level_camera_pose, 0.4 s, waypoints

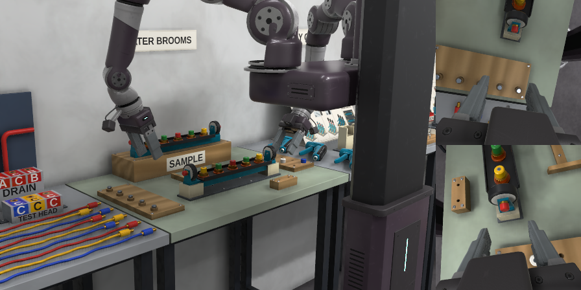R 223 419 1744, -46 75 -46, -68 3 73, 60. L -183 339 1367, 30 93 23, 69 -5 -72, 60. Base. Camera 1298, 0 23 97, 100 0 0
R556605686454575454432503573060 L454585592530593523569495428060 B500500500

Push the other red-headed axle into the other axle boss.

R566591696468589468432502574060
